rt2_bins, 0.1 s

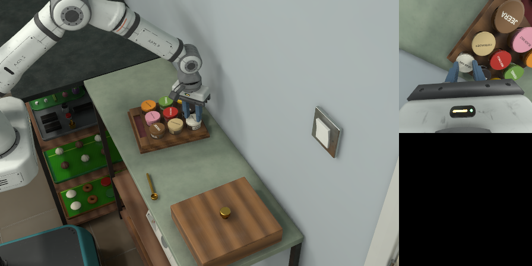R 676 -63 71, 1 0 -100, -68 73 -1, 32. Base. Camera 319 -1281 1186, 22 70 -68, 94 -33 -4

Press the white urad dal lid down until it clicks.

0 128 128 123 128 128 128 181 128 128 128
